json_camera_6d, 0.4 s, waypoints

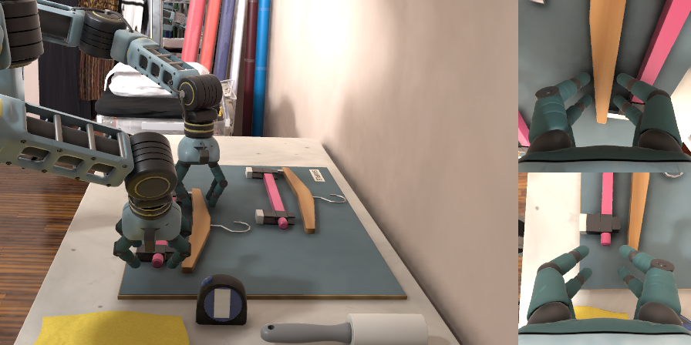R -163 123 986, -10 60 80, 99 2 10, 40, tips 19 -28 132, 19 28 131, -19 28 131, -19 -28 131. L -127 52 1302, -5 95 31, -98 2 -21, 35, tips 18 24 130, 19 -27 131, -19 -27 131, -19 21 130. Base. Camera 491, 5 -95 -31
{"right": {"position": [-0.163, 0.123, 0.986], "rotation": [-0.043, -0.803, 0.594, 0.994, 0.024, 0.104], "gripper": 0.040, "thumb": [0.019, -0.028, 0.132], "index": [0.019, 0.028, 0.131], "middle": [-0.019, 0.028, 0.131], "ring": [-0.019, -0.028, 0.131]}, "left": {"position": [-0.127, 0.052, 1.302], "rotation": [0.203, 0.317, -0.926, -0.978, 0.016, -0.209], "gripper": 0.035, "thumb": [0.018, 0.024, 0.130], "index": [0.019, -0.027, 0.131], "middle": [-0.019, -0.027, 0.131], "ring": [-0.019, 0.021, 0.130]}, "base": [0.000, 0.000, 0.000]}

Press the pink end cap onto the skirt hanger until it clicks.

{"right": {"position": [-0.177, 0.077, 0.950], "rotation": [-0.041, -0.804, 0.593, 0.994, 0.026, 0.105], "gripper": 0.040, "thumb": [0.019, -0.028, 0.132], "index": [0.019, 0.028, 0.131], "middle": [-0.019, 0.028, 0.131], "ring": [-0.019, -0.028, 0.131]}, "left": {"position": [-0.131, 0.016, 1.290], "rotation": [0.203, 0.317, -0.926, -0.978, 0.016, -0.209], "gripper": 0.038, "thumb": [0.018, 0.027, 0.131], "index": [0.019, -0.027, 0.132], "middle": [-0.019, -0.027, 0.131], "ring": [-0.019, 0.028, 0.131]}, "base": [0.000, 0.000, 0.001]}
